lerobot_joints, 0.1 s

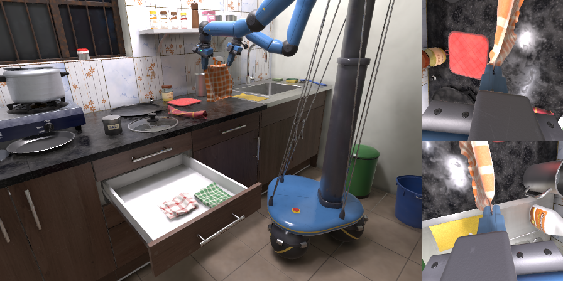R joints 14 8 111 4 -98 -69, 533 -310 1039, 36 -1 -93, 78 -54 31, 2. L joints -27 47 47 14 -78 -100, 653 -137 1038, 14 -33 -93, -78 54 -31, 2. Torso joints 818. Base. Camera 267 1377 1182, 22 -90 -37, -97 -22 -4
{"right_j1.pos": 13.8, "right_j2.pos": 7.8, "right_j3.pos": 110.8, "right_j4.pos": 4.1, "right_j5.pos": -97.7, "right_j6.pos": -69.4, "right_grip.pos": 3, "left_j1.pos": -27.2, "left_j2.pos": 47.0, "left_j3.pos": 47.0, "left_j4.pos": 13.6, "left_j5.pos": -78.1, "left_j6.pos": -100.3, "left_grip.pos": 2, "t1.pos": 818.1, "forward.pos": 0.0, "left.pos": 0.0, "turn_left.pos": 0.0}

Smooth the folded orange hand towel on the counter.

{"right_j1.pos": 13.4, "right_j2.pos": 6.2, "right_j3.pos": 110.3, "right_j4.pos": 4.0, "right_j5.pos": -96.2, "right_j6.pos": -69.4, "right_grip.pos": 2, "left_j1.pos": -27.2, "left_j2.pos": 46.0, "left_j3.pos": 46.6, "left_j4.pos": 13.1, "left_j5.pos": -77.7, "left_j6.pos": -100.4, "left_grip.pos": 0, "t1.pos": 818.1, "forward.pos": -0.2, "left.pos": -0.2, "turn_left.pos": 0.0}
